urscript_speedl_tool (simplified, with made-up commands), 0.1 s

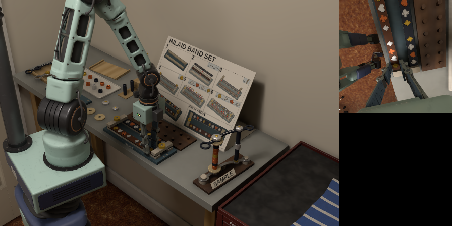R -68 1046 1343, 0 100 0, 67 0 74, 27. Base. Camera 1093, 0 56 83, 100 0 0

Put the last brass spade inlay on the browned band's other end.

speedl(in_tool([0.000, 0.000, 0.000, 0.00, 0.00, 0.00]), a=5)
rq_move(196)
set_base([0.000, 0.000, 0.00])
